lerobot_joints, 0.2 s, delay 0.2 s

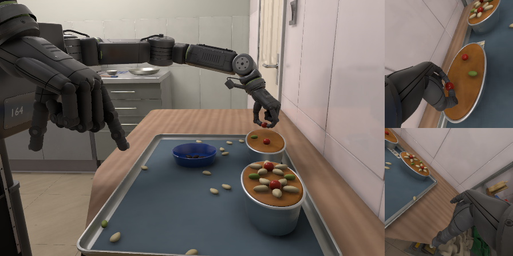R joints 117 88 -96 132 82 -75 39, 419 -309 1166, 0 0 -100, 99 13 0, 61, tips 12 -11 103, 13 89 104, 5 36 62, -8 33 55, -18 33 50. L joints 90 50 -102 65 114 -47 -32, 645 312 1011, -1 0 -100, -79 61 1, 8, tips 15 -24 90, 15 -53 92, 6 -37 56, -8 -35 51, -18 -34 46. Torso joints 785. Base. Camera 607 -600 1273, -19 94 -28, 98 19 -2
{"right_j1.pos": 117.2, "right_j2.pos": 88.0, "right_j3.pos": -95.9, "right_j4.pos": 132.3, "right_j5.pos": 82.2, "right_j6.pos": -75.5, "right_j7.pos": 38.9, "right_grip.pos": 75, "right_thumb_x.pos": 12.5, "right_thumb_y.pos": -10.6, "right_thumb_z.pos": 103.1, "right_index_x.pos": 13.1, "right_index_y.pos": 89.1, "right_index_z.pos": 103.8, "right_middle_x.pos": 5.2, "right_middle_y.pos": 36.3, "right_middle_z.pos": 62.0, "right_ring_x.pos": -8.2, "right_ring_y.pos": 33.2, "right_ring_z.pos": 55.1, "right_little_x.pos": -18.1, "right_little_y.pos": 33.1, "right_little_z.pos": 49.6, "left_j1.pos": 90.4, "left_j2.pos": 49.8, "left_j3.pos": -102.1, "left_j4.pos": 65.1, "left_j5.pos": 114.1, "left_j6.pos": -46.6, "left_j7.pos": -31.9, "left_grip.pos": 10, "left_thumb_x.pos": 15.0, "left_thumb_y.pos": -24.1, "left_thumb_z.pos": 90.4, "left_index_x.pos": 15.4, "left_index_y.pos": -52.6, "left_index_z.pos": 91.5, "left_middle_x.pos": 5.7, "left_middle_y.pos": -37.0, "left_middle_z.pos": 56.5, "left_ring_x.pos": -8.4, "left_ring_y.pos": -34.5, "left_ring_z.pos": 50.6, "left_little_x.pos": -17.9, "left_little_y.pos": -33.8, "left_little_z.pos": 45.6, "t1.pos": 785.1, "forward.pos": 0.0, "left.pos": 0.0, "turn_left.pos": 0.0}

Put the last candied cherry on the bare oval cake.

{"right_j1.pos": 117.2, "right_j2.pos": 88.0, "right_j3.pos": -95.9, "right_j4.pos": 132.2, "right_j5.pos": 82.2, "right_j6.pos": -75.5, "right_j7.pos": 38.9, "right_grip.pos": 75, "right_thumb_x.pos": 12.5, "right_thumb_y.pos": -10.1, "right_thumb_z.pos": 103.5, "right_index_x.pos": 13.3, "right_index_y.pos": 88.5, "right_index_z.pos": 103.9, "right_middle_x.pos": 5.2, "right_middle_y.pos": 36.3, "right_middle_z.pos": 62.2, "right_ring_x.pos": -8.2, "right_ring_y.pos": 33.3, "right_ring_z.pos": 55.2, "right_little_x.pos": -18.3, "right_little_y.pos": 33.1, "right_little_z.pos": 49.2, "left_j1.pos": 89.7, "left_j2.pos": 49.7, "left_j3.pos": -102.0, "left_j4.pos": 64.9, "left_j5.pos": 114.0, "left_j6.pos": -45.7, "left_j7.pos": -32.0, "left_grip.pos": 0, "left_thumb_x.pos": 15.3, "left_thumb_y.pos": -26.7, "left_thumb_z.pos": 89.3, "left_index_x.pos": 15.0, "left_index_y.pos": -50.1, "left_index_z.pos": 90.7, "left_middle_x.pos": 5.7, "left_middle_y.pos": -37.0, "left_middle_z.pos": 56.7, "left_ring_x.pos": -8.5, "left_ring_y.pos": -34.2, "left_ring_z.pos": 50.8, "left_little_x.pos": -17.6, "left_little_y.pos": -33.8, "left_little_z.pos": 45.4, "t1.pos": 785.0, "forward.pos": -0.2, "left.pos": 0.0, "turn_left.pos": 0.0}
